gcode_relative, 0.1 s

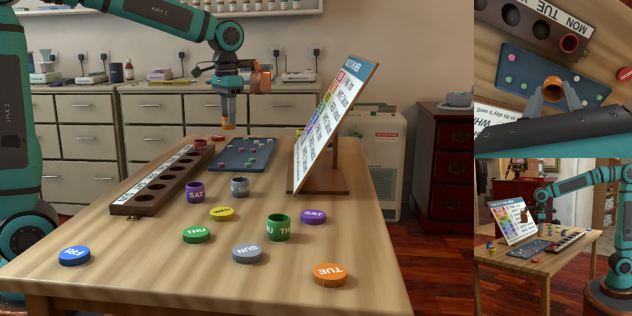R 585 166 873, 0 0 -100, -34 94 0, 37. Camera 489 -1068 1091, 9 96 -26, 99 -10 -3

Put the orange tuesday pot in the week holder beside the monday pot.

G91 G1 X-20.8 Y-7.7 Z-3.5 A0.0 B0.0 C0.0 S27.4
